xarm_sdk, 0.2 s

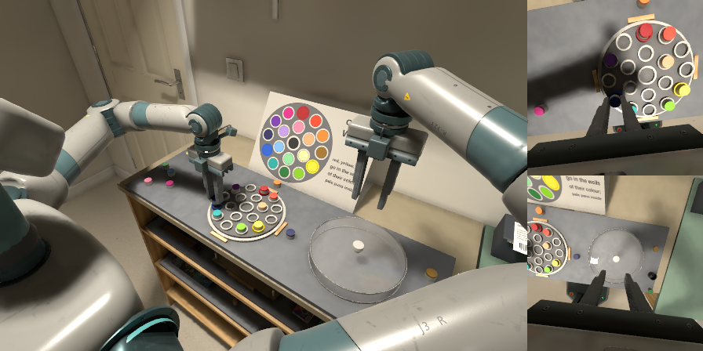R 560 -270 247, 0 0 -100, 0 -100 0, 44. L 510 155 69, 0 1 -100, 0 -100 -1, 25. Base. Camera 53 -364 664, 64 47 -61, 58 -81 -1
right.set_servo_cartesian([560.0, -270.1, 247.4, 179.8, 0.1, 0.0])
right.set_gripper_position(292)
left.set_servo_cartesian([510.3, 155.2, 69.3, -179.5, 0.1, -0.2])
left.set_gripper_position(164)
base.move(0.0, 0.0, 0.0)

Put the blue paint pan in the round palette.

right.set_servo_cartesian([559.9, -269.8, 247.5, 179.7, 0.1, 0.0])
left.set_servo_cartesian([509.4, 151.4, 67.2, -179.8, 0.1, -0.2])
left.set_gripper_position(0)
base.move(-0.1, 0.1, 0.0)
